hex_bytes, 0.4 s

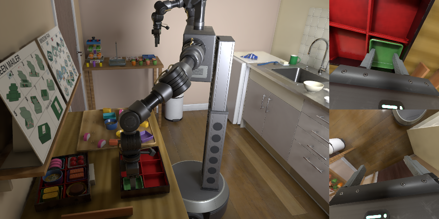R -52 405 2068, 0 100 0, -11 0 -99, 110. L -118 724 799, 0 100 0, 18 0 -98, 50. Base. Camera 753, 1 43 90, 100 -2 0

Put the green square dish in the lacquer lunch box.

80080080080080080000080180181F800800800967800800800
